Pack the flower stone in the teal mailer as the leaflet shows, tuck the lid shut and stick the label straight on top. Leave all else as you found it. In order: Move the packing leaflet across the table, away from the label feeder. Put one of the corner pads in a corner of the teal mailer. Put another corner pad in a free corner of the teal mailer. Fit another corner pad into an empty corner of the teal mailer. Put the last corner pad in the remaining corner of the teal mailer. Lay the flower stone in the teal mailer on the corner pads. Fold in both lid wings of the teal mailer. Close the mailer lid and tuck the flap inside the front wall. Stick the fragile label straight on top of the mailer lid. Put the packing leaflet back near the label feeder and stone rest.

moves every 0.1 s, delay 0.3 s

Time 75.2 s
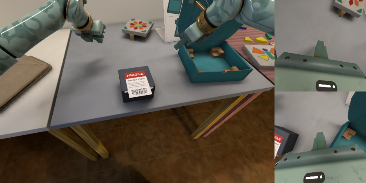C552 R540577367464585540572498569000e606536290 L459581386514582555598498478000e408548299 E500552

R478501504500518501500
R478502504501518501500
R478502504501518501500
R478502504501518501500
R478503504500518501500
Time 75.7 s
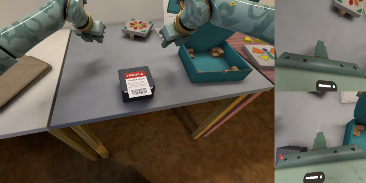C552 R526577371480583552593499538000e592535298 L459581386514582556598498478000e408548299 E500552

R478503504500518501500
R479503503501518501500
R479502503501517501500
R481502502501515500500
R484502501500513500500e470493502
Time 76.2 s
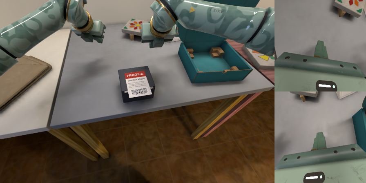C552 R514579374497582557600501504000e575533304 L459581386514582556598498478000e408548299 E500552

R491500501500508501500e482493501
R497499500
hold
hold
hold
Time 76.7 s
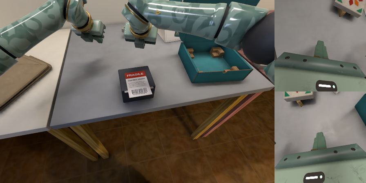C552 R506580375509582557598502481000e562531305 L459581386514582556598498478000e408548299 E500552

B501500500
B502501499
B503502498
B505502497
B507503497
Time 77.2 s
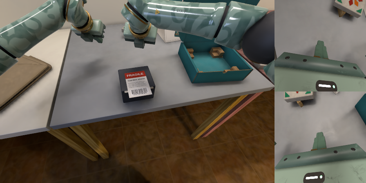C552 R506580375509582557598502481000e562531305 L459581386514582556598498478000e407548299 E500552

B508504496
B508504495
B510504495
B511505494
B512506493
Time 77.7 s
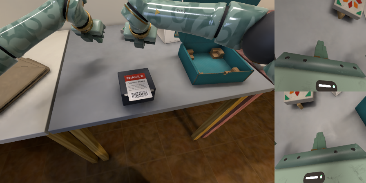C552 R506580375509582557598502481000e562531305 L459581386514582556598498478000e408548299 E500552

B513506493
B515506493
B515507492
B516507491
B516507491
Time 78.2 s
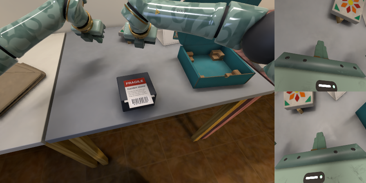C552 R506580375509582557598502481000e562531305 L459581386514582556598498478000e408548299 E500552

B517508491
B517508491
B518508491
B518508490
B518508490
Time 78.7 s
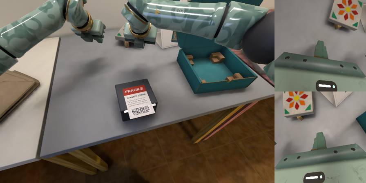C552 R506580375509582557598502481000e562531304 L459581386514582556598498478000e408548298 E500552

B518508491
B518508491
B517508490
B517508491
B517508491
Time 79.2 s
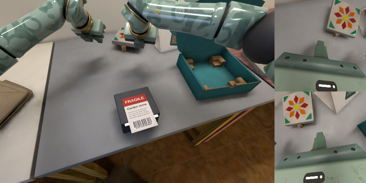C552 R506580375509582557598502481000e562531304 L459581386514582556598498478000e408548298 E500552

B516507491
B515507492
B514506493
B514506493
B513506493
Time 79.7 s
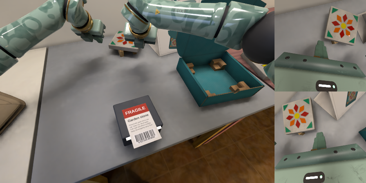C552 R506580375509582557598502481000e562531305 L459581386514582556598498478000e407548299 E500552

B512506494
B510505495
B509504495
B508503495
B507503496
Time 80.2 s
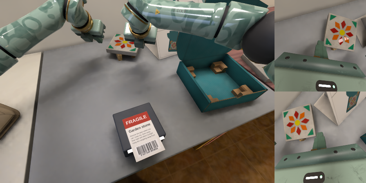C552 R506580375509582557598502481000e562531305 L459581386514582556598498478000e408548299 E500552

B505502497
B503502498
B502501499
hold
hold
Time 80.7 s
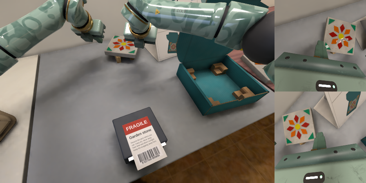C552 R506580375509582557598502481000e562531305 L459581386514582556598498478000e408548299 E500552

hold
hold
R503504515 L500503513
R506509530 L500507526500499500500
R506512535500499500500 L501508531
R505510531 L501506528501499500500
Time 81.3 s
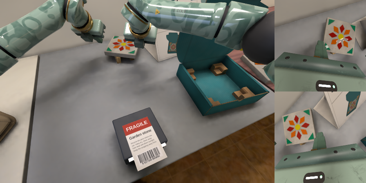C552 R506580375509582557598502481000e562531305 L459581386514582556598498478000e408548299 E500552

R503505518 L500503516
hold
R500499500
hold
R500501500 L501501499
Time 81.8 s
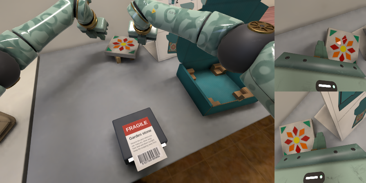C552 R509585390509582557598502482000e552537305 L460585399513582556598498479000e421547303 E500552

R497508500 L504509499
R494515500 L507517499
R493516501 L508519499
R493513501 L507515499
R497507500 L503508499
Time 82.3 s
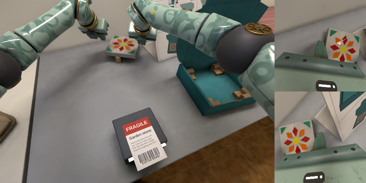C552 R508587390508582557598502482000e550539305 L461588399513582556598498480000e422550303 E500552

R499502499
L500499499
hold
R500499500 L500499499
R497499501 L503499499
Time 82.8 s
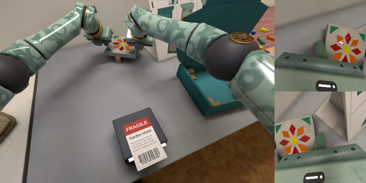C552 R506592391508582557598502482000e547541304 L463593399513582556598498479000e423552303 E500552

R494499500 L505498498
R494499500 L506498498
R493499500 L508498498
R490499500 L511499498500501499500
R488498500 L514497497
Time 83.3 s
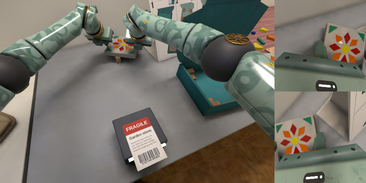C552 R505592391509582557598502482000e545541304 L464593399513582556598499480000e424552303 E500552

R486488499 L515487496
R485477496 L516477494
R485472488501497502500 L517472486500502498500
R485475480501496502500 L518475476
R485483472501495503500 L518483467500502497500
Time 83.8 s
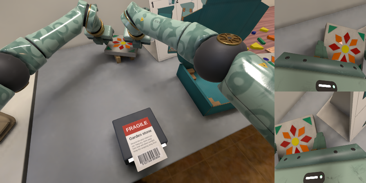C552 R505590392511582556598500480000e541541302 L464591398510582556598500482000e424550303 E500552

R484489466501494503500 L518490459500501497500
R485492463500493503500 L518494456499501496500
R485492463500493503500 L518494455499501496500
R485492462501494503500 L517494456499501497500
R485492462501494503500 L517494456500502497500
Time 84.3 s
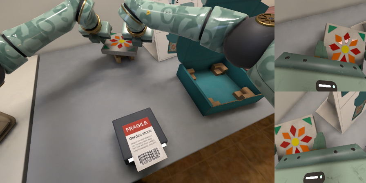C552 R504582378510582557599500483000e557532305 L464582383507582557599501487000e410548300 E500552

R486492463501493503500 L517494456500502496500
R486492463500493503500 L516494457499502496500
R486492462500494503500 L515494456499501497500
R487492462501494503500 L515494456500501497500
R487492463501493504500 L515493458500502497500
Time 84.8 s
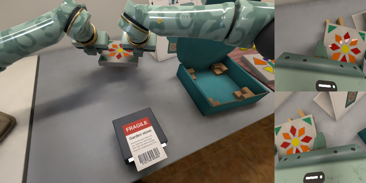C552 R505580360507582557599499488000e568527304 L463581362504582557600500492000e399546294 E500552

R487493464501493504500 L514493459500502497500
R487492463501494503500 L514494458500501497500
R487492463501494503500 L513494458500501497500
R487492465501493503500 L512493460500502497500
R488492469 L512494465500502497500
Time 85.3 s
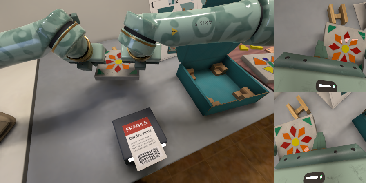C552 R505579341504582557600499494000e573523302 L463579340500582557600501498000e393543291 E500552

R488494481501495504500 L512495479
L512496492
hold
hold
L512496498
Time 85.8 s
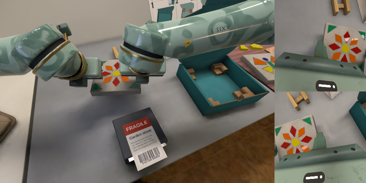C552 R504577329502582557600499498000e574521302 L463578327499582557600501501000e392541290 E500552

B500499500
B499491503
B498479507
B497471510
B497473509
B498484506
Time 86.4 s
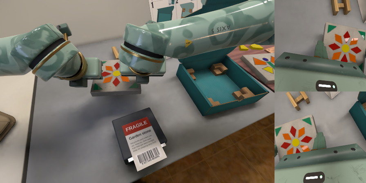C552 R505577329502583556600499498000e575521302 L463578327499583557600501501000e393541290 E500552

hold
hold
B500500500
B500498500
B499497500
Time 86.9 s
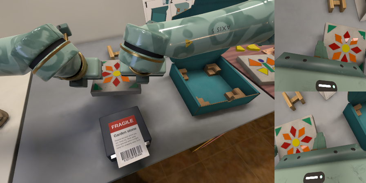C552 R504577329502583556600499498000e574521302 L463578327499582557600501501000e392541290 E500552

B499496501
B500496502
B500496502
B499495501
B499494502
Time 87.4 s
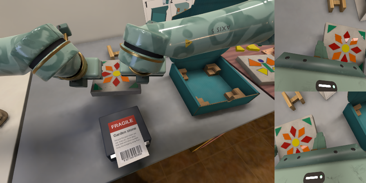C552 R504577329502583556600499498000e574521302 L463578327499583556600501501000e392541290 E500552

B499494502
B499494502
B500493502
B500492503
B499492503
